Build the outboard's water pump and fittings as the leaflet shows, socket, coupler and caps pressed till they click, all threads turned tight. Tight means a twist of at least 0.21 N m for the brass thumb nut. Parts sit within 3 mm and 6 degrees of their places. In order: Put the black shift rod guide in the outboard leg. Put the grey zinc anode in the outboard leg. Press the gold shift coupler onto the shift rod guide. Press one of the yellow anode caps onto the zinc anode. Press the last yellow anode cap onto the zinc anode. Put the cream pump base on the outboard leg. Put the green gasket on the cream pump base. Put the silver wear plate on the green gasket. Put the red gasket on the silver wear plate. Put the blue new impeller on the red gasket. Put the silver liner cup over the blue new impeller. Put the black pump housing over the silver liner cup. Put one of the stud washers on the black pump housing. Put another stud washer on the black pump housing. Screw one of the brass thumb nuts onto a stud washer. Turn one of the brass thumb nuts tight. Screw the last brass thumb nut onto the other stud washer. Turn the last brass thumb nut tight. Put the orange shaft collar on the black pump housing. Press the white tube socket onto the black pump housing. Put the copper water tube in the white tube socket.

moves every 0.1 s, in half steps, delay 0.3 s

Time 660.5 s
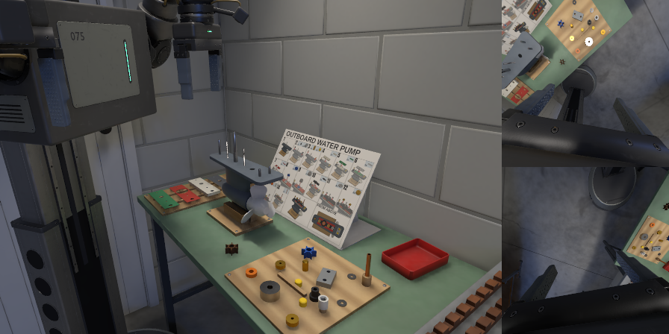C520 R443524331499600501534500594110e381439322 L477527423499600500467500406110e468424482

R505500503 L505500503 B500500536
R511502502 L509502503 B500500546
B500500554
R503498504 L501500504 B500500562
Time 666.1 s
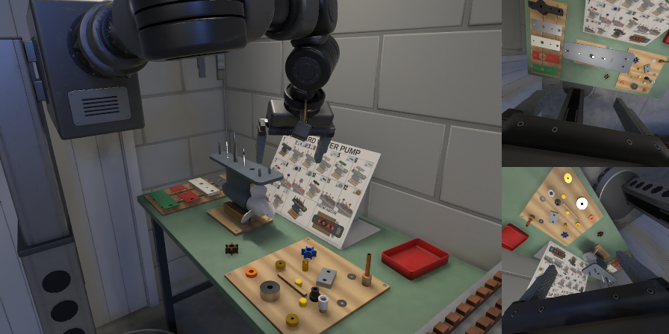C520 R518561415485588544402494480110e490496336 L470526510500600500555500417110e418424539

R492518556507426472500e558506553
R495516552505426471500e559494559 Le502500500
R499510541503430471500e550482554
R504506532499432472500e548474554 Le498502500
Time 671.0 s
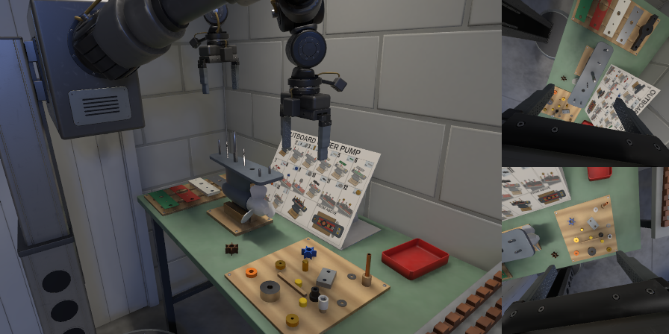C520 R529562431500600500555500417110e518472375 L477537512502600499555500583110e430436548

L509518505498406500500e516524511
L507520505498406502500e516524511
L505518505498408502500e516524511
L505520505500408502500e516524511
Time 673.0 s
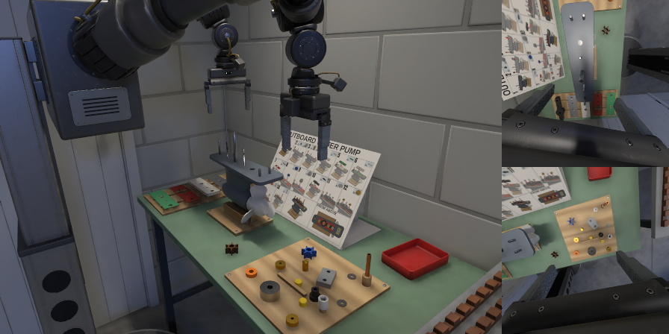C520 R528562431500600500555500417110e518472375 L482552516501600500406500466110e442456557

L498504500500482500500e502500498
L498502500500488500500
hold
L500500500500498500500
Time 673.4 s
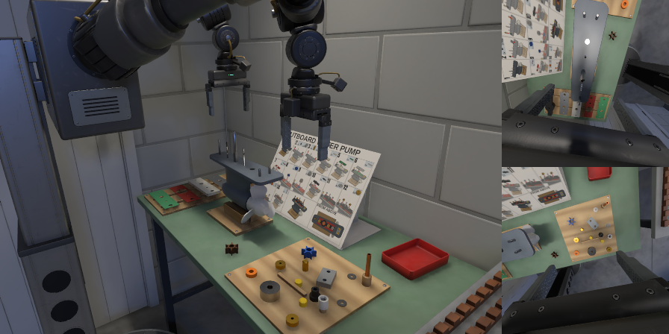C520 R529562431500600500555500417110e518472375 L482554516500600500414500448110e443458558

hold
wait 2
R499506496500502500500 L493506505
R503518491500504500500 L484512513
R505540483500506500500 L468524526
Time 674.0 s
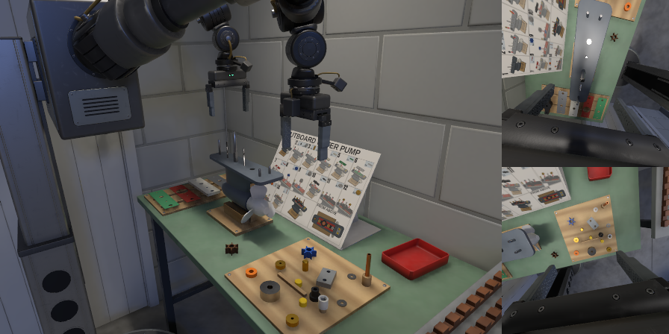C520 R529562431500600500555500417110e518472375 L482554516500600500417500445110e443458558

R508560474500508500500 L456534538
R510582464500512500500e503564471 L440548551
R511596459500516500460e503574471 L431558559500498500500
R512608455500518498460e501586469 L424566564
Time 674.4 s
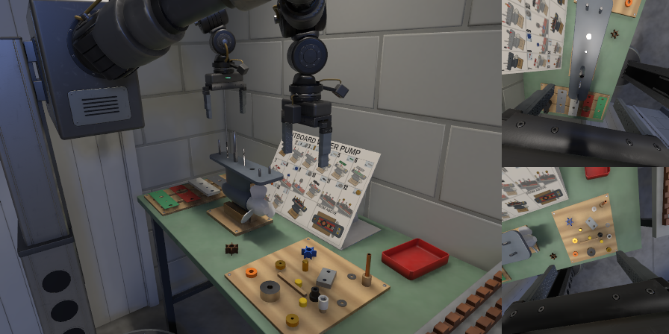C520 R529566429500600500553500415110e519475374 L478557519500600500416500445110e442459561

R513612457502518498460e494588468 L422568565
R511616459502518498460e494586475 L422572565
R510614464500518498460e495576483 L422572563500498502500e479534542
R509614468500516498460 L426574562e470552560
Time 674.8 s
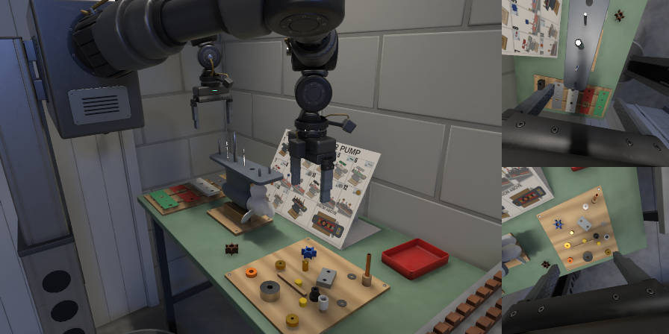C520 R531585422500600500544500410092e519487369 L465568530500600500417500444110e438465573

R509616470500516500460 L428576562
R508618474502516500474 L429582559
R507612483502516498500 L432582561e449594570
R502600489500514498500 L432588555500498500500e445606567
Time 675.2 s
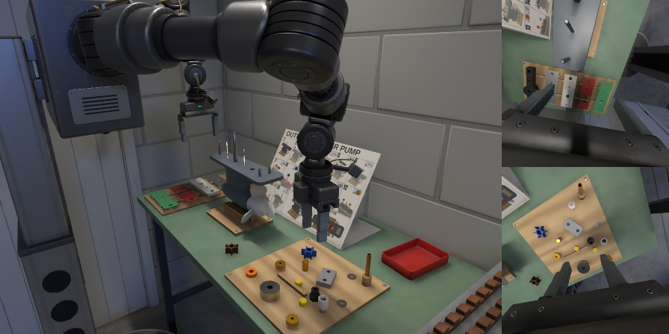C520 R533607415500600500534500406047e519502366 L451582542500600500417500444110e433472585

R501584494500512498500e506548523 L436592552e433618567
R500558500 L443598547e432612551
R500540498 L450600541e430612541
L464590529e441600525
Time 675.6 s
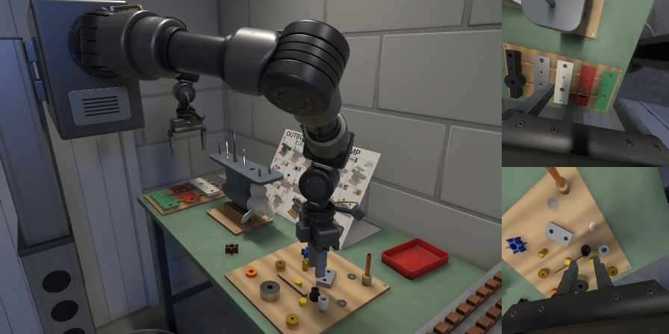C520 R534627412500600499524500403028e520513370 L438598552500600500418500443110e423491599

R500508498 L475580519502498500500
L490558510
L495538505
R500500500 L500518500
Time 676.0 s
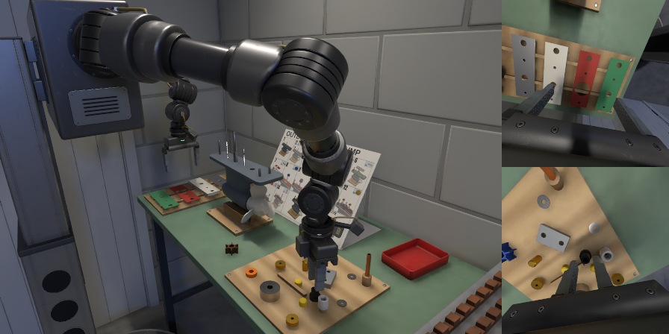C520 R534634411500600500522500403028e521518373 L430616560500600500418499443110e411512607

hold
L500500500
hold
hold
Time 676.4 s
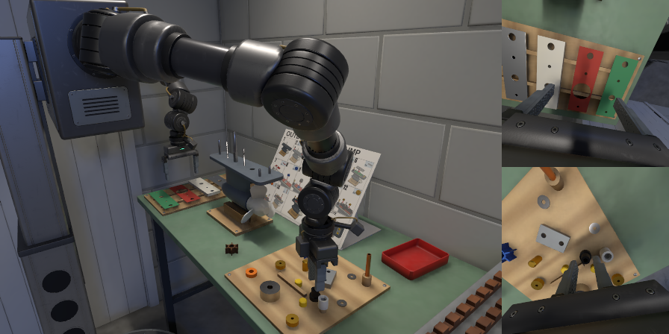C520 R534634411500600500522500403028e521518373 L428623560500600500418500442110e408519607

R500502500
R498506498
R498510498
R498512498
R500512500
R500510500
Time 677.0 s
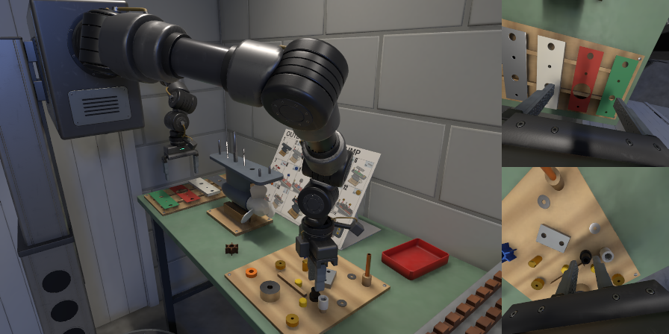C520 R534635411500600500522500403028e521519373 L428623560500600501418500442110e408519607

R500510502
R500510500
R500510500
R500510498
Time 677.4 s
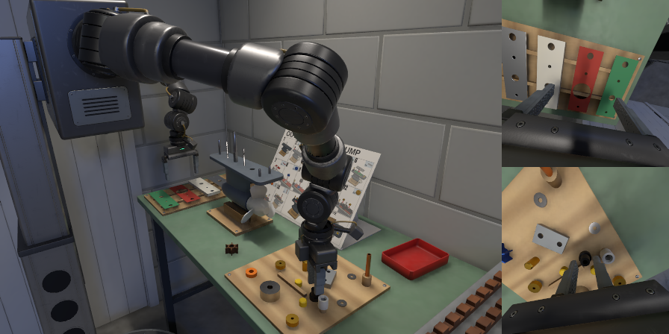C520 R534637411500600500522500403028e521520373 L428623560500600501418500442110e408519607

R498512500
R498512500
R500508502
hold
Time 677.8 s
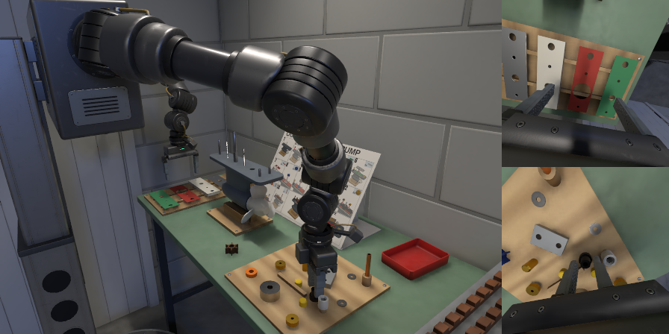C520 R534639411500600500522500403028e521521374 L428623560500600501418500442110e408519607

R500500500
hold
R500500498500500500480
R500500500
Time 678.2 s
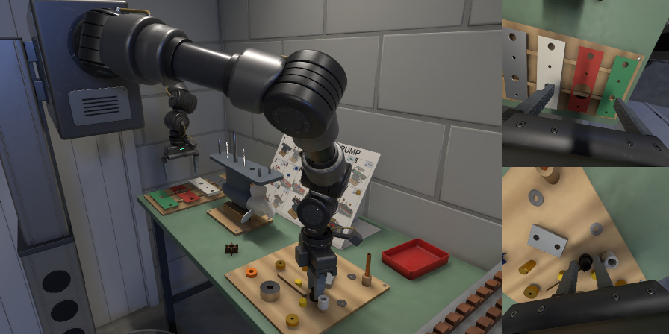C520 R534641411500600500522500403028e521522375 L428623560500600501418500442110e408519607

hold
hold
hold
hold
hold
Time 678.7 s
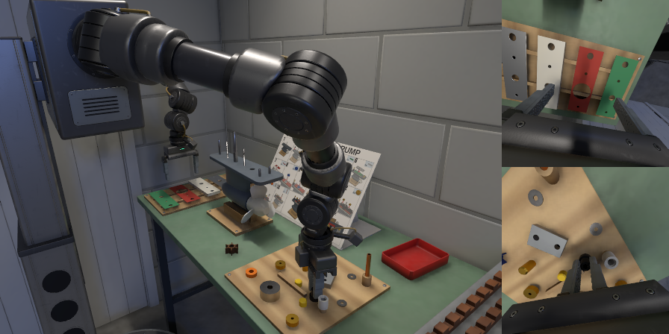C520 R534641411500600500522500403017e521522375 L428623560500600501418500442110e408519607

hold
R500490500
R498478500
R493456507
R483438517500496502500
R467422534500494502500
R454418549500492502500
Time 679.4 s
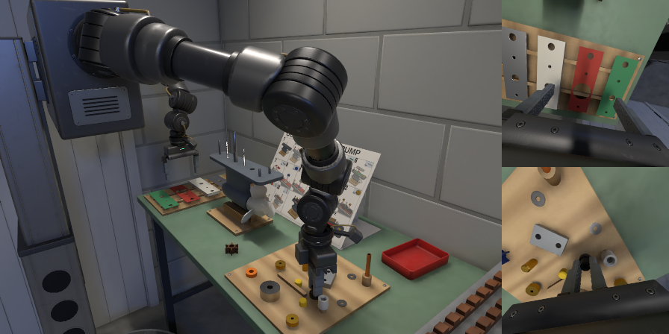C520 R534638411500600500522500403017e521521374 L429623560500600501418500442110e408519607

R442418565500492500500
R438422574500492500500e520472535
R437428580500492502500e529472558
R437434582498492502500
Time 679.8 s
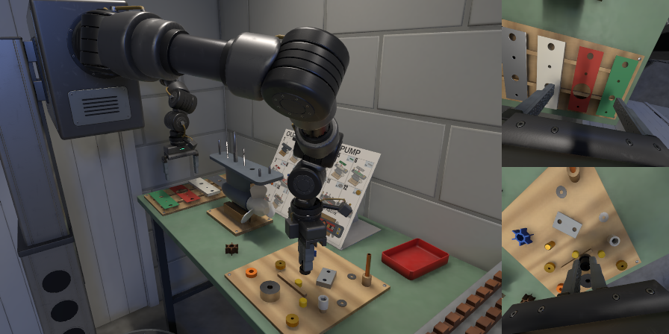C520 R528624418500600500526500403017e520515371 L428623560500600501418500442110e408519607

R436438584498490502500
R436440588500490500500
R437442592500492500500
R439444594500492502500
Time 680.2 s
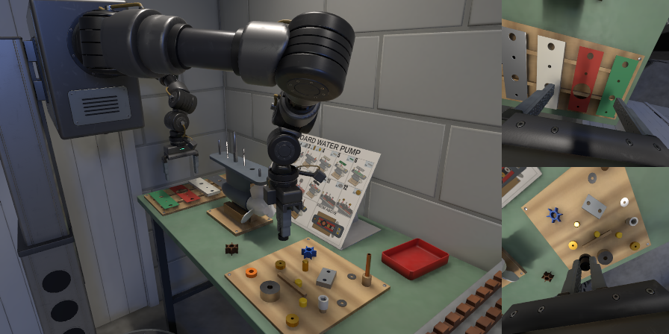C520 R516610433500600500531500405017e525510379 L428623560500600501418500442110e408519607

R442446596498492502500e523466630
R442448598500490502500e512460636
R442450598500492500500e503452642
R444452599500492500500e491442642
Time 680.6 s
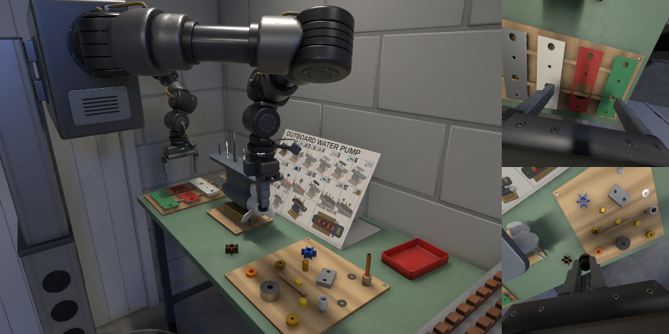C520 R504599450500600500536500407017e531506399 L428623560500600501418500442110e408519607

R447452603500492500500e480438640
R449454602500490500500e472446627
R450454606500490502500e467456613
R452458606500492502500e460464607
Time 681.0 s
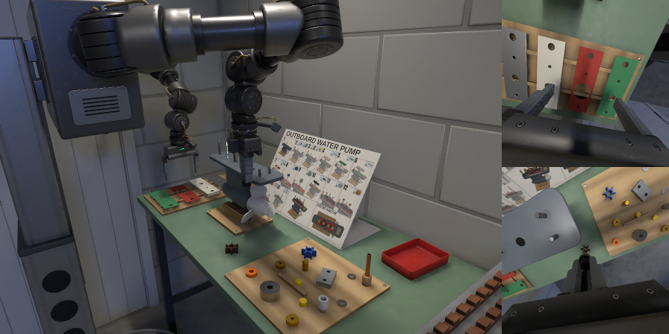C520 R494590468500600500541500409017e532497425 L428623560500600501418500442110e408519607

R454460608500492500500
R456462607500492500500
R458464609502492500500
R461466613502492500500
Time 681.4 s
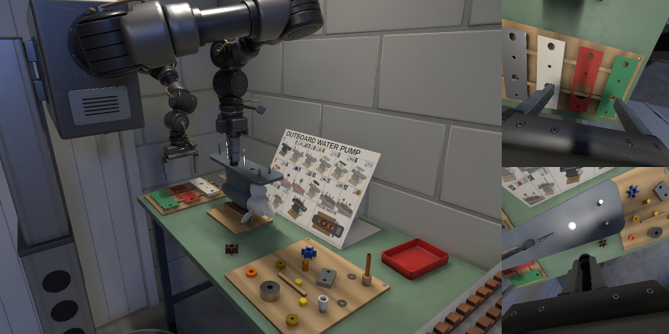C520 R483581491500600500547500412017e523486453 L428623560500600501418500442110e408519607

R465468614502492500500
R465472614500492500500
R469478611500492500500e434484575
R472486608502492500500e431488571
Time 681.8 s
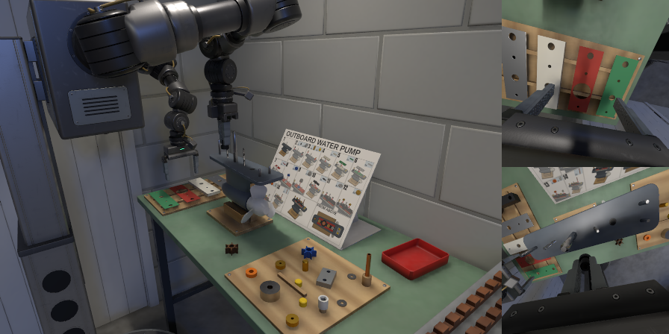C520 R477575509500600500551500414017e516483466 L428623560500600501418500442110e408519607

R482498595502492500500
R486510571502494500500
R493520542
R499522516
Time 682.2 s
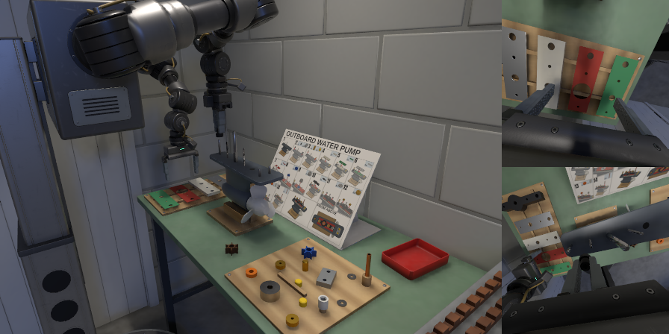C520 R470571532500600499556500417017e500480483 L428623561500600501418500442110e408519607

R501514504
R502506500
hold
hold
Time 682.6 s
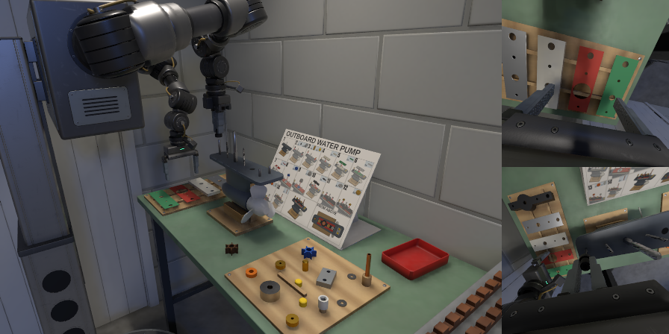C520 R469575538500600500557500418017e497482487 L428623561500600500418500442110e408519607

hold
R500502498
R499504496
R499508496
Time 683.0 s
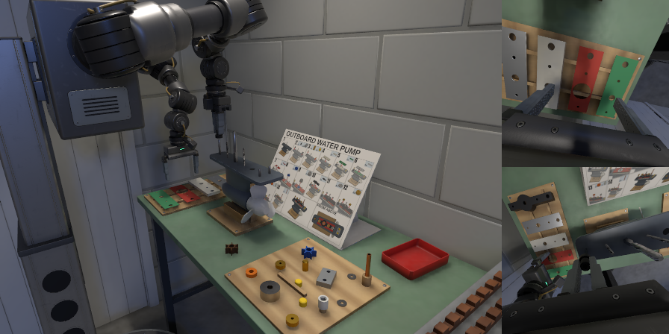C520 R470575538500600500557500418017e497483487 L428623561500600500418500442110e408519607

R500510498
R500512500
R500512500
R500512500
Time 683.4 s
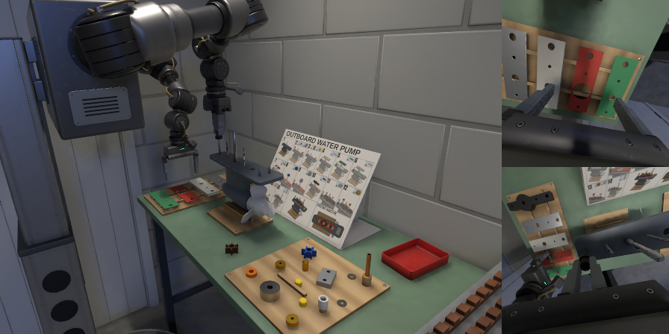C520 R469576537500600500557500418017e497484487 L428623560500600501418500442110e408519607

R500512500
R500512500
R500512500
R500514500
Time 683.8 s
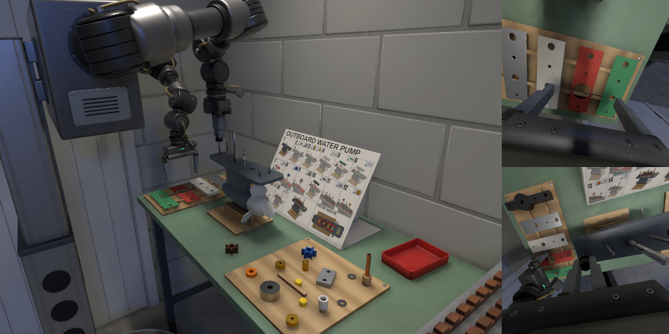C520 R470578537500600500557500418017e497485488 L428623561500600501418500442110e408519607

R500514500
R500514500
R500512500
R500512500
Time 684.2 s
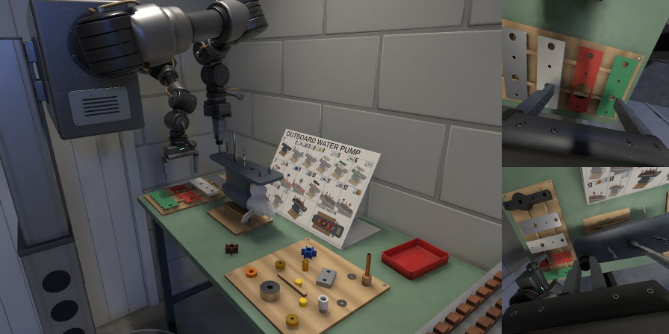C520 R470581537500600500557500418017e497487488 L428623560500600501418500442110e408519607

R500512500
R500514500
R500514500
R500512500
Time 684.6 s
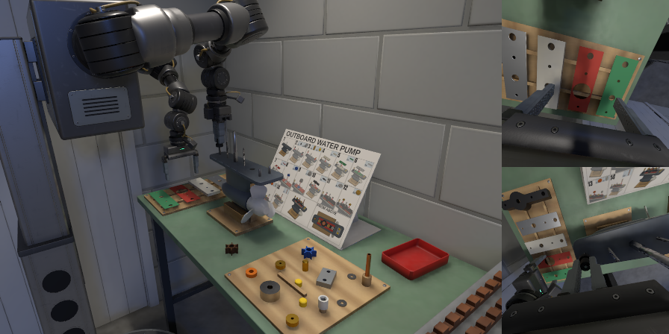C520 R469583537500600500557500418017e497489488 L428623560500600501418500442110e408519607

R500512500
R500512500
R500512500
R500512500
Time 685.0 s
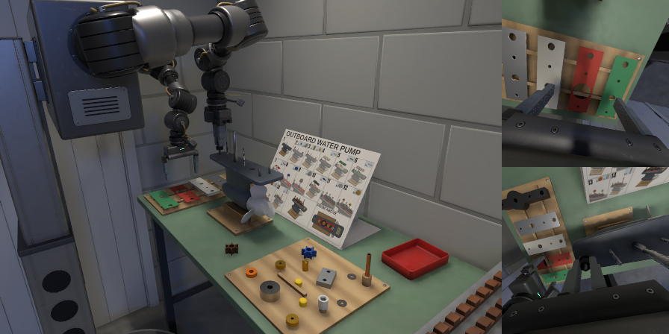C520 R469586537500600500557500418017e497491489 L428623560500600500418500442110e408519607

R500514500
R500514500
R500514500
R500510500
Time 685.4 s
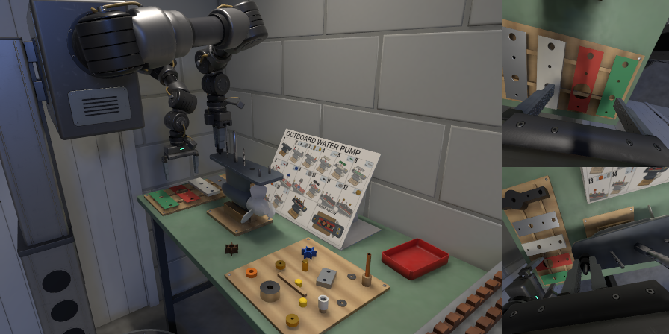C520 R469588537500600500557500418017e497492489 L428623560500600501418500442110e408519607

hold
hold
R502500500500500500512
R502498500
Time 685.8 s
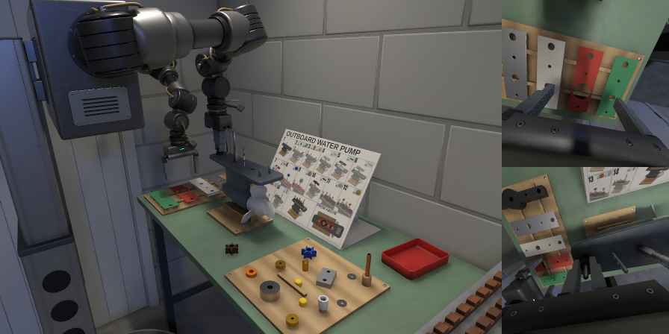C520 R469590537500600500557500418017e497494489 L428623560500600501418500442110e408519607

R502490500
R500476500
R498454498
R497436496
R500428486500496500500
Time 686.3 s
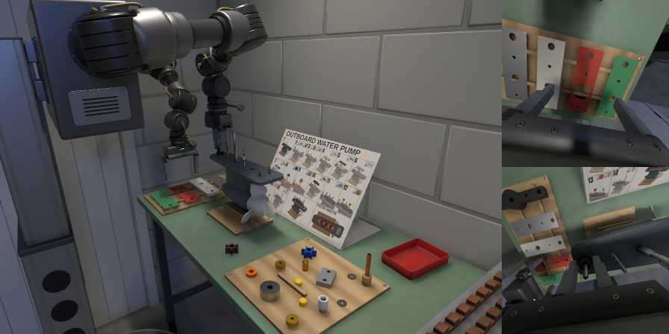C520 R470589537500600500557500418029e497494489 L428623561500600500418500442110e408520607

R501434471500494500500
R502450441500492500500e531454460
R505470412500492500500
R511492388498490500500
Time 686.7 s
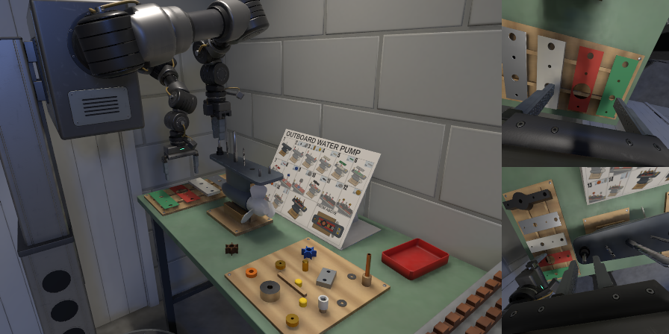C520 R469578536500600500559500419029e498487487 L428623561500600500418500442110e408519607

R518506381498490502500
R523520380498490502500
R530528383498490500523
R535534386498488500500e553518424
